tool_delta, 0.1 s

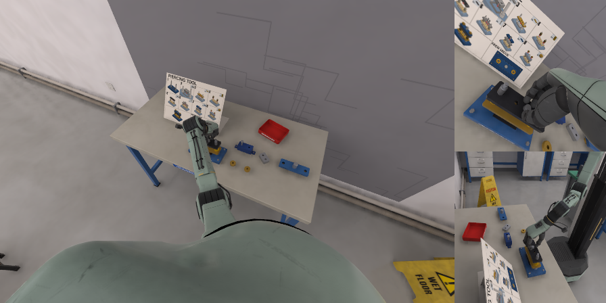R -105 783 654, 0 100 0, 42 0 91, 16, tips 19 39 149, 31 74 150, 8 75 150, -13 48 80. Base. Camera 1713, 0 81 59, 100 0 0

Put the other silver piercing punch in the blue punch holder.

R500501501500500500494t500501499i500495500m500494499r500501499 B500500500
